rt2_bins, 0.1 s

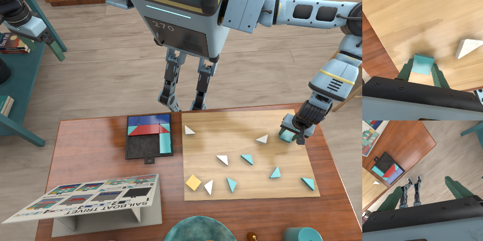R 461 -294 408, 0 0 -100, 0 -100 0, 110. L 225 585 28, 0 1 -100, -9 -100 -1, 47. Camera 748 328 918, -40 -20 -89, -41 91 -2

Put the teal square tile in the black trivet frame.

0 128 128 128 128 128 128 0 128 128 132 128 128 128 158
